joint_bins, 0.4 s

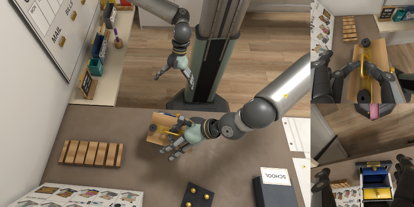R joints -33 47 -56 133 65 -59 -69, 203 -248 904, 35 -11 -93, 28 96 -1, 126, tips 0 -87 138, 23 85 140, 0 86 139, -23 86 139. L joints 66 -10 -94 47 -47 18 129, 496 -273 993, -20 -67 -71, -96 29 0, 2, tips 0 10 145, 23 -78 145, 0 -9 146, -23 -86 142. Torso joints 931. Base. Camera 764 -311 1661, -51 -3 -86, 0 100 -3

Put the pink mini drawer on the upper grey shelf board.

128 128 128 128 128 128 128 254 128 128 128 128 128 128 128 128 128 128 128 128 128 134 133 140 127 124 130 0 128 123 124 128 128 128 128 135 121 128 128 128 128 128 128 128
